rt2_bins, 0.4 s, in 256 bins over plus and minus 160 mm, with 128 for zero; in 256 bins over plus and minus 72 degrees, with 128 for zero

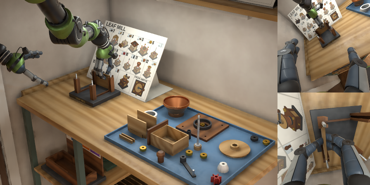R 613 103 85, -13 0 -99, -99 -1 13, 0, tips 0 -8 144, 12 9 145, -12 9 145. L 307 135 211, 88 -10 -46, -37 -76 -54, 126, tips 0 75 145, 12 -74 147, -12 -74 147. Base. Camera -570 -1291 880, 64 63 -44, 69 -72 -3

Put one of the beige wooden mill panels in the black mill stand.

0 128 128 126 128 128 128 255 128 128 128 128 128 128 128 128 128 128 128 128 128 128 128 0 128 128 128 128 128 128 128 128 128 128 128 128
